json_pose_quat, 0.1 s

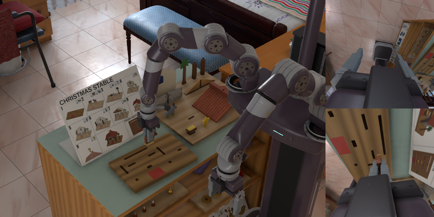R 354 -420 101, 0 0 -100, -6 -100 0, 11. L 510 144 293, 0 0 -100, 0 -100 0, 94. Base. Camera 1380 829 1523, -52 -59 -62, -75 66 0
{"right": {"position": [0.354, -0.420, 0.101], "rotation": [0.002, 1.000, -0.031, -0.002], "gripper": 0.011}, "left": {"position": [0.510, 0.144, 0.293], "rotation": [0.001, -1.000, 0.000, 0.000], "gripper": 0.094}, "base": [0.000, 0.000, 0.000]}

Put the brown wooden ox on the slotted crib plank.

{"right": {"position": [0.409, -0.411, 0.103], "rotation": [0.004, 0.999, -0.035, 0.001], "gripper": 0.000}, "left": {"rotation": [0.000, -1.000, 0.000, 0.000]}}
